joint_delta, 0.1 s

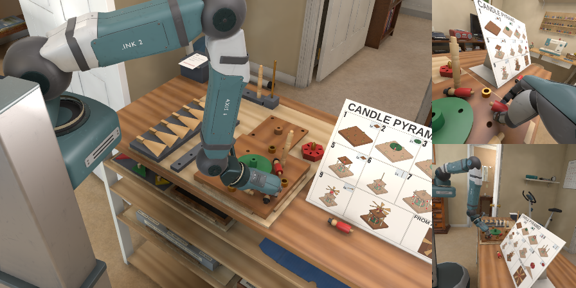R joints 56 70 119 -56 42, 352 -377 48, 49 -2 -87, 3 -100 3, 7, tips 15 31 125, 16 62 125, 7 45 62. Torso joints 810. Base. Camera -418 -545 843, 72 30 -63, 38 -92 -1

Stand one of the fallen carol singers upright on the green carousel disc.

R503546498397608493t501510498i501490497m500500500 B500500500
